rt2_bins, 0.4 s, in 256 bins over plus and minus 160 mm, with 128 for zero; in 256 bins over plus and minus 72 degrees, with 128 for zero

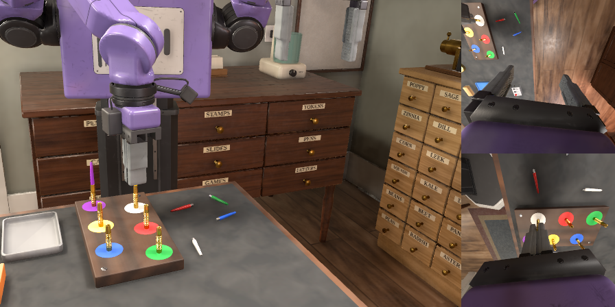R 483 -22 877, 0 0 -100, 94 35 0, 4. L 551 238 1091, 0 0 -100, 0 100 0, 94. Camera 1166 -35 1179, -91 23 -36, 22 97 5

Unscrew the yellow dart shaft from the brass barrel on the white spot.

0 128 128 129 128 127 219 255 128 128 128 128 128 128 0
